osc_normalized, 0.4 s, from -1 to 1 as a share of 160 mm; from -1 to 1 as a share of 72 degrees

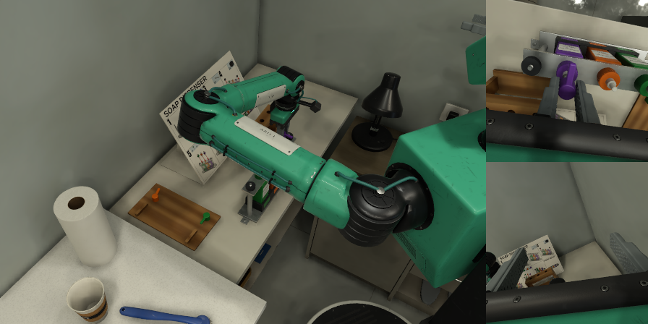R 499 -387 531, 89 46 -7, 43 -87 -22, 110. L 583 149 208, 0 0 -100, -58 81 0, 21. Base. Camera -261 656 1136, 62 -27 -74, -39 -92 1

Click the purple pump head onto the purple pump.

[0.000, -0.001, 0.000, 0.000, 0.000, 0.000, -1.00, -0.002, 0.003, -0.011, 0.000, 0.000, 0.000, 0.97, 0.000, 0.000, 0.000]
